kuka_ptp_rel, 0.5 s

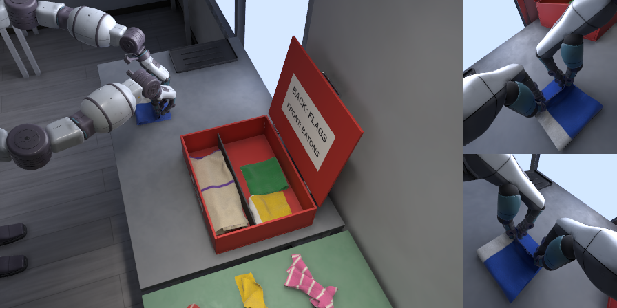R joints 102 20 -73 54 76 -60 13, 960 -51 42, -24 12 -96, 91 36 -18, 0, tips 21 47 154, 30 62 155, 6 61 154. L joints 113 19 -97 52 95 -51 14, 961 43 45, -25 -11 -96, -91 36 19, 0, tips 22 -47 154, 30 -65 156, 6 -60 154. Torso joints 406. Base. Camera 854 -1293 1254, 20 59 -78, 95 -32 0

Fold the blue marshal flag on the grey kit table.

R: PTP_REL {A1 1.57, A2 -5.32, A3 -0.11, A4 -10.76, A5 1.50, A6 -4.28, A7 -2.51}
L: PTP_REL {A1 -0.80, A2 -6.00, A3 0.86, A4 -11.34, A5 2.51, A6 -6.18, A7 -3.50}
